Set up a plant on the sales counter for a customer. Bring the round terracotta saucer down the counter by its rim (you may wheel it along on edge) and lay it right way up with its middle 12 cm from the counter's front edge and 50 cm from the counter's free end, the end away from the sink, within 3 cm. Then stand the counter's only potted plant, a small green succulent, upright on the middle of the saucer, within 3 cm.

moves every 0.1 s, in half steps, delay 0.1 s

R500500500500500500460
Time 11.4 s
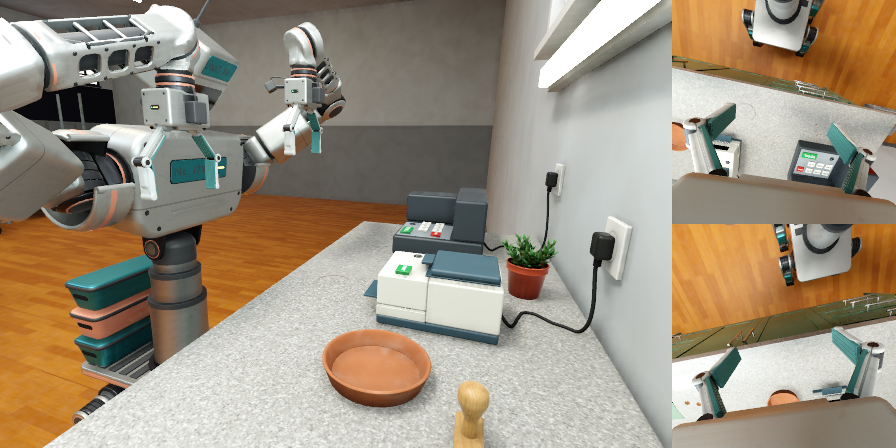C513 R430526417500600500537500593144e389492350 L480510489500600500536500593144e495469569

R509506490502504499460 L502500512500498500500
R525516475503512497460 L505500530500496500500
R549528455506524493460 L508500555500494500500
R569540439509532490460 L511500579500492500500
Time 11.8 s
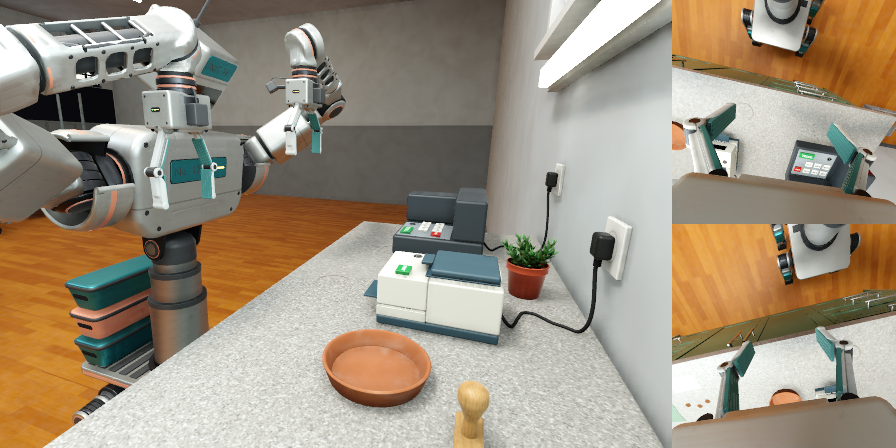C513 R433528414501600501541498591104e388493350 L481510492500600500535500594144e495469571

R583548425510538487460 L514500597500490500500
R589552419509542486460 L516500608500488500500
R592554415509544486467 L516500608501488502500
R592554415509544484500 L516500601503488501500
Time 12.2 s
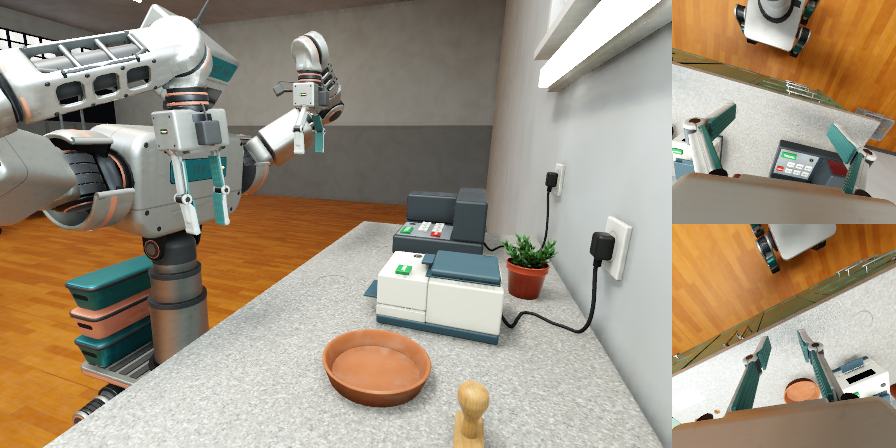C513 R447536402509599507560489579035e383501346 L483510509500600499529501596144e494472587

R591554413509544484500 L512500586503490501500
R591554413509544484500 L510500565502492499500
R593554413511546485500 L505498541
R593554414511544485500 L503500520
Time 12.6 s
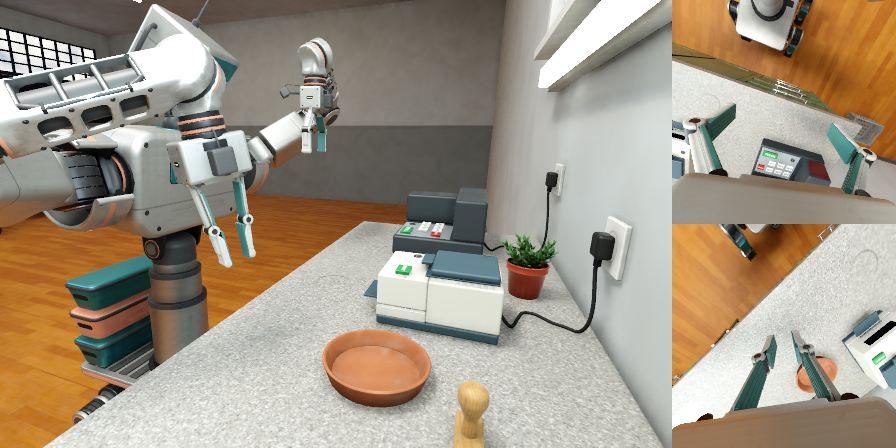C513 R462545386519598509577480560028e380509344 L486510523500600499524501597144e490475602

R593554414509544486500
R593552414509544484500
R592552417509544484500
R589550419509542484500
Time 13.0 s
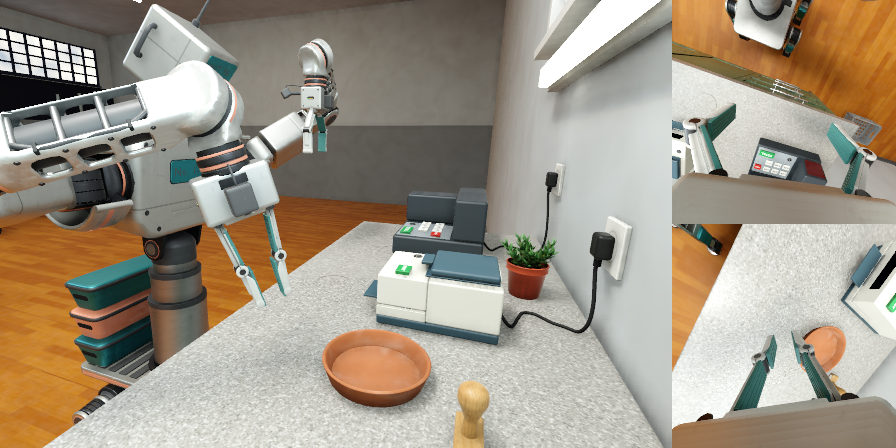C513 R478555371529595509588470537028e381516343 L486510525500600500523500597144e490475604

R578544429508536486500
R560534445506530489500
R539520468503520492500
R520508486
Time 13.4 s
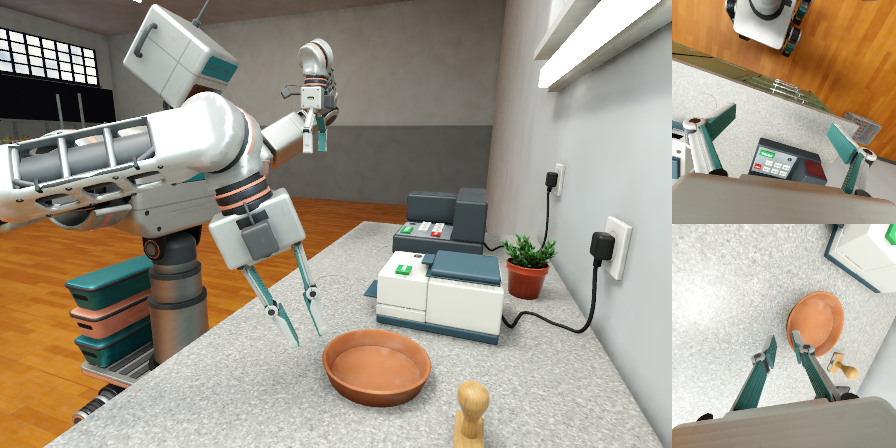C513 R490562359537593507591463516028e384521344 L486510525500600500523500597144e490475604

R509502495
hold
hold
hold
R508518499
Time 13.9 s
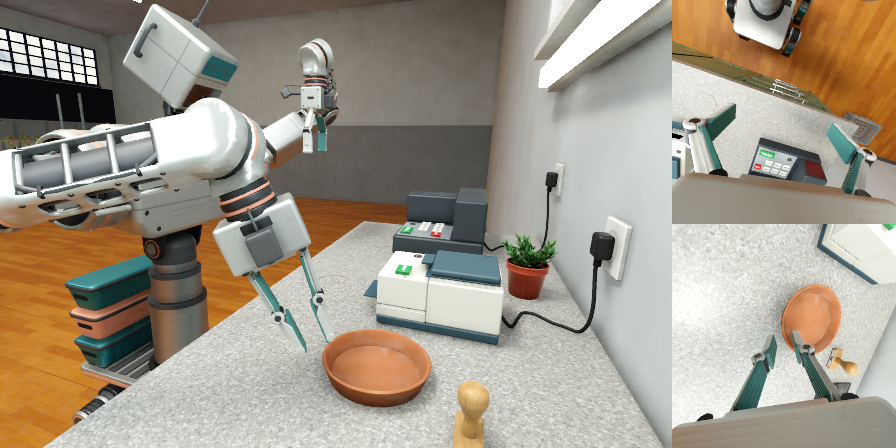C513 R492563358538592506591461514028e385522344 L486510525500600500523500597144e490475604

R514536499500500500494
R518548497
R519546499
R518540502
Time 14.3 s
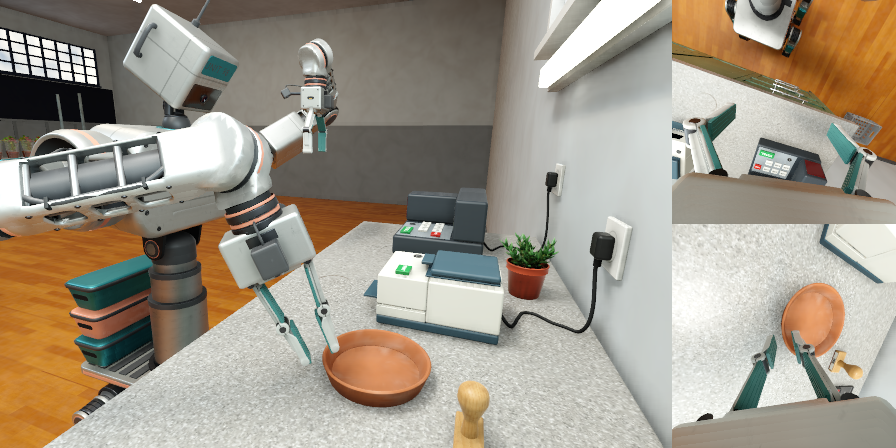C513 R493568358538592506591462514026e387524344 L486510525500600500523500597144e490475604

R514536503501500497494
R511528500
R504520500500500500500
hold
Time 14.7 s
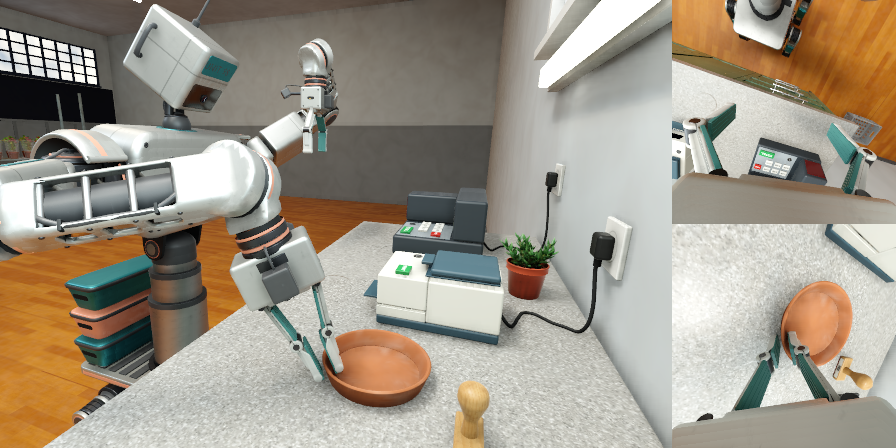C513 R496574358539592506591461513016e388527344 L486510525500600500523500597144e490475604

hold
hold
R500502500500500500484
hold
hold
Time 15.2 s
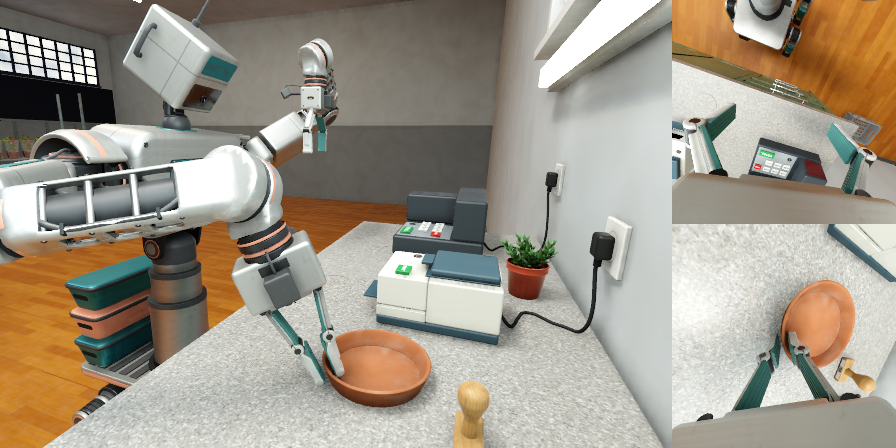C513 R496575358538592505591461514016e388527344 L486510525500600500523500597144e490475604

hold
hold
hold
R499498498
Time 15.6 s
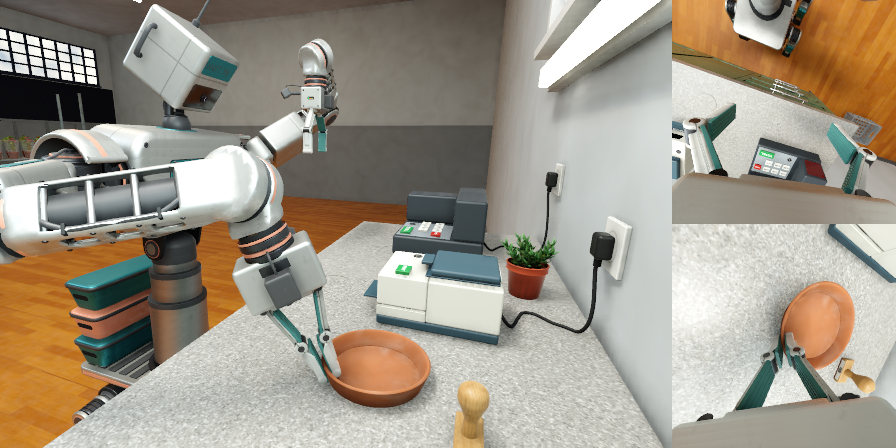C513 R496575358538592505591461514006e389527344 L486510525500600500523500597144e490475604

R499482498
R499466498
R500452500
R503450503
R499460503
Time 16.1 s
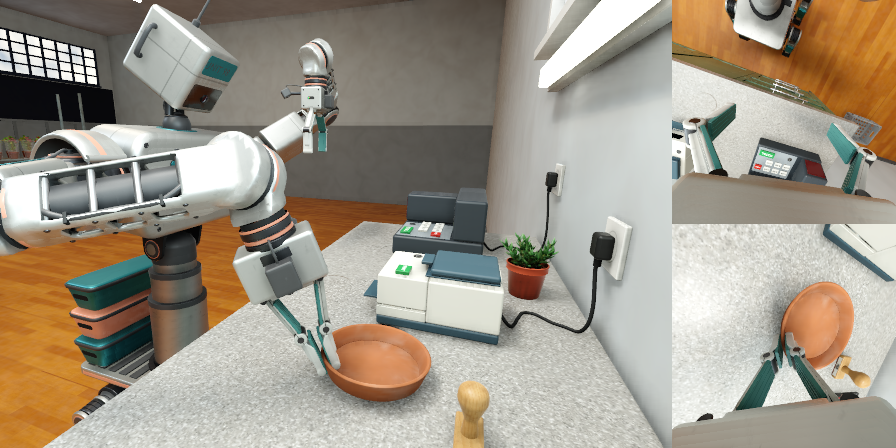C513 R496571358536593505592463514006e390525345 L486510525500600500523500597144e490475604

hold
R500488500
hold
R501494502502500495500
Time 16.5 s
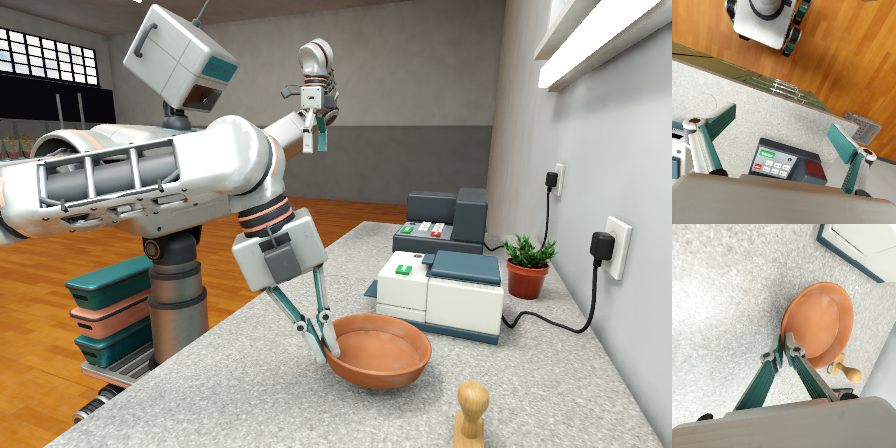C513 R496568358537593505592463514006e390523345 L486510525500600500523500597144e490475604

R500494500502500493500
hold
hold
hold
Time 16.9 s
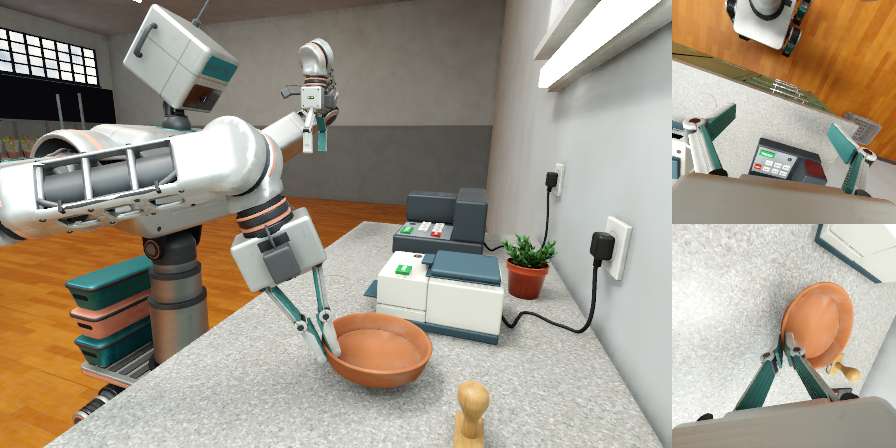C513 R496567358538592506591461513006e389524345 L486510525500600500523500597144e490475604

R498474507
R499450515
R499416530
R498398546
